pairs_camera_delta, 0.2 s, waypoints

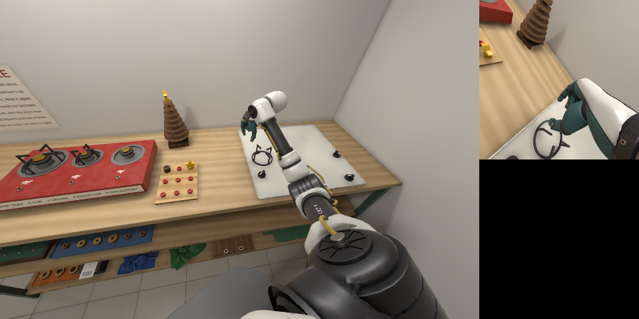R 39 -108 750, -3 71 70, -58 -58 57, 26, tips 14 19 124, 15 75 125, 7 44 74, -10 40 66, -21 39 60. Base. Head -36 41. Camera 611, 3 -71 -70

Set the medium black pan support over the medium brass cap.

position x=+0 y=+0 z=-1 rotation rx=+0.0 ry=+0.1 rz=-0.1 thumb thumb_x=+0 thumb_y=+0 thumb_z=+0 index index_x=+0 index_y=+1 index_z=+0 middle middle_x=+0 middle_y=+0 middle_z=+0 little little_x=+0 little_y=+0 little_z=+0 | base forward=-21 left=-11 turn_left=-3.3
